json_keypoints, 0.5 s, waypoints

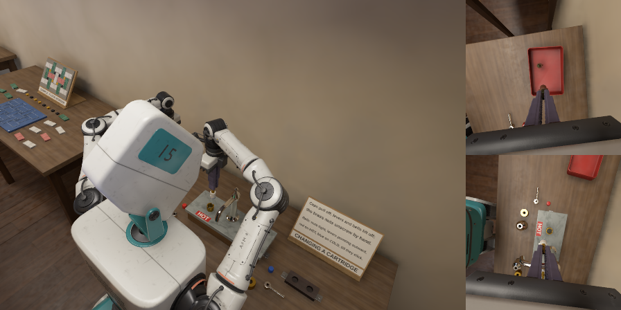R 415 78 1099, 0 -1 -100, 100 7 0, 7. L 518 452 1009, 0 0 -100, 100 7 0, 7. Base. Camera -149 -398 1886, 62 44 -65, 63 -77 7
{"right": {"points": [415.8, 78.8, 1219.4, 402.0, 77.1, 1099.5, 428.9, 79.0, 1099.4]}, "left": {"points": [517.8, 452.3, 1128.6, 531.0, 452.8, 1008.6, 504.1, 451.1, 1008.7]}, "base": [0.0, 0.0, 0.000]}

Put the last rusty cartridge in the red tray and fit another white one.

{"right": {"points": [436.9, 107.4, 1138.6, 427.4, 106.6, 1018.6, 447.3, 108.0, 1018.6]}, "left": {"points": [521.0, 462.5, 1077.8, 531.1, 463.2, 957.8, 511.1, 461.8, 957.8]}, "base": [-0.1, 0.0, 0.000]}
